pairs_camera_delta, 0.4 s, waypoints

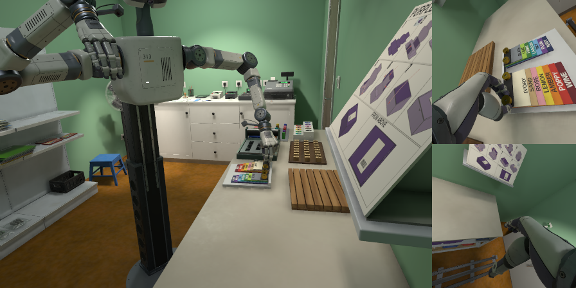R -281 -184 756, 5 95 29, 64 20 -74, 96, tips 15 -12 123, 21 106 124, 4 106 125, -13 107 122, -28 104 102. L 248 75 1428, 4 95 30, -16 -29 94, 18, tips 16 -29 124, 23 -62 125, 6 -62 125, -10 -43 56, -22 -42 51. Base. Camera 559, -5 -95 -29

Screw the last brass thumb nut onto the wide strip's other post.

R: position x=+0 y=+0 z=-1 rotation rx=+0.1 ry=+0.0 rz=+0.0 | L: position x=+1 y=+0 z=-1 rotation rx=-0.3 ry=+4.8 rz=+1.5 grip=-15 thumb thumb_x=-2 thumb_y=-14 thumb_z=-4 index index_x=-1 index_y=+4 index_z=-1 middle middle_x=+0 middle_y=+5 middle_z=-2 ring ring_x=+0 ring_y=+0 ring_z=+0 little little_x=+1 little_y=+0 little_z=+0 | base forward=+0 left=+0 turn_left=+0.0
